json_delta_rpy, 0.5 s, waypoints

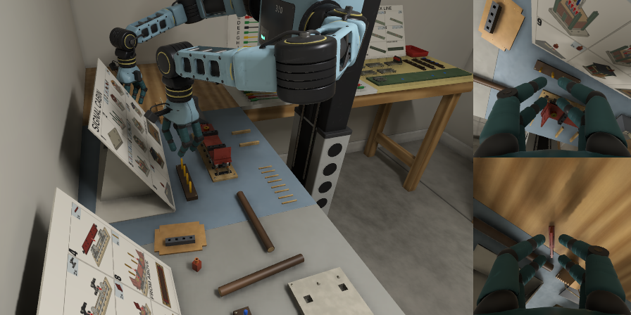R 513 -300 61, 0 0 -100, -79 -62 0, 19, tips 19 -17 131, 19 17 131, -19 17 131, -19 -18 131. L 424 167 140, 0 0 -100, 43 -90 0, 15, tips 19 16 131, 19 -15 131, -19 -15 131, -19 15 131. Base. Camera 545 839 588, -30 -76 -58, -94 34 4

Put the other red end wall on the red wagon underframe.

{"right": {"position": {"x": 0.3, "y": 1.7, "z": -26.0}, "rotation": {"roll": -0.2, "pitch": 0.5, "yaw": 0.0}, "thumb": {"thumb_x": 0.0, "thumb_y": 0.1, "thumb_z": 0.0}, "index": {"index_x": 0.0, "index_y": 0.3, "index_z": 0.1}, "middle": {"middle_x": 0.0, "middle_y": 0.3, "middle_z": 0.1}, "ring": {"ring_x": 0.0, "ring_y": 0.1, "ring_z": 0.1}}, "left": {"position": {"x": -0.1, "y": 0.2, "z": 0.0}, "thumb": {"thumb_x": 0.0, "thumb_y": 0.1, "thumb_z": 0.0}, "index": {"index_x": 0.0, "index_y": -0.6, "index_z": 0.0}, "middle": {"middle_x": 0.0, "middle_y": -0.9, "middle_z": 0.0}, "ring": {"ring_x": 0.0, "ring_y": -0.1, "ring_z": -0.1}}, "base": {"forward": -0.1, "left": 0.1, "turn_left": 0.0}}
